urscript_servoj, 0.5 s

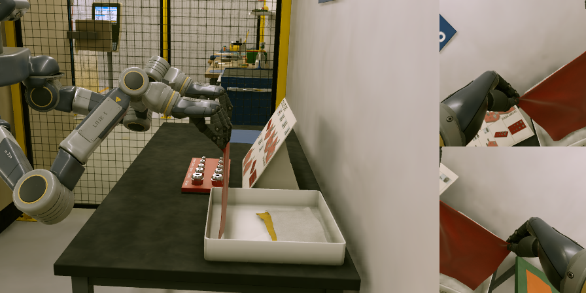R joints 33 72 -46 91 30 -76 29, 658 -194 277, 47 2 -88, 88 4 47, 0, tips 15 44 125, 23 52 126, 4 51 125, -13 47 122, -27 49 109. L joints 10 78 -53 83 19 -81 46, 661 25 275, 47 -3 -88, -88 5 -47, 0, tips 16 -42 125, 22 -51 126, 4 -48 126, -13 -47 121, -27 -49 109. Torso joints 538. Base. Camera 681 -1221 554, -2 96 -27, 100 3 2
servoj([0.5771, 1.2497, -0.7947, 1.5964, 0.5300, -1.3264, 0.4990]) # right
rq_move(255) # right
set_thumb([0.015, 0.044, 0.125]) # right
set_index([0.023, 0.052, 0.126]) # right
set_middle([0.004, 0.051, 0.125]) # right
set_ring([-0.013, 0.047, 0.122]) # right
set_little([-0.027, 0.049, 0.109]) # right
servoj([0.1825, 1.3598, -0.9239, 1.4450, 0.3241, -1.4120, 0.8016]) # left
rq_move(255) # left
set_thumb([0.016, -0.042, 0.125]) # left
set_index([0.022, -0.051, 0.126]) # left
set_middle([0.004, -0.048, 0.126]) # left
set_ring([-0.013, -0.047, 0.121]) # left
set_little([-0.027, -0.049, 0.109]) # left
set_torso([0.538])
set_base([0.000, 0.000, 0.0000])

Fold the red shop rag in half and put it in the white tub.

servoj([0.5429, 1.2171, -0.8171, 1.4909, 0.4833, -1.2207, 0.4775]) # right
set_thumb([0.017, 0.060, 0.119]) # right
set_index([0.021, 0.041, 0.122]) # right
set_middle([0.004, 0.047, 0.123]) # right
set_little([-0.027, 0.050, 0.109]) # right
servoj([0.1606, 1.3293, -0.9369, 1.3308, 0.2870, -1.2997, 0.7941]) # left
set_thumb([0.016, -0.058, 0.119]) # left
set_index([0.020, -0.041, 0.122]) # left
set_middle([0.005, -0.043, 0.124]) # left
